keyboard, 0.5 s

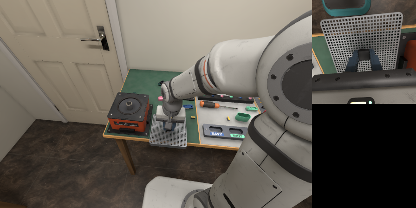R 58 540 344, 0 100 0, -99 0 11, 25. Base. Head 8 48. Camera 579, 0 74 67, 100 0 0

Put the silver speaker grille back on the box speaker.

> a6 r90 w3 x25
